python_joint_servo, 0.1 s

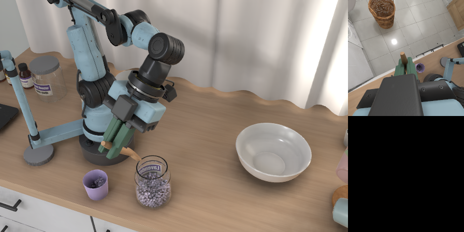R joints -16 -17 90 -36 95 71, 281 -49 279, 8 -59 -80, -85 -47 26, 10. Camera 752 -139 769, -68 32 -66, 43 90 0
arm.servo_j([-0.285, -0.305, 1.563, -0.635, 1.661, 1.242])
arm.gripper.move(0.010)

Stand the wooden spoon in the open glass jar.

arm.servo_j([-0.395, -0.308, 1.616, -0.649, 1.648, 1.368])
arm.gripper.move(0.000)
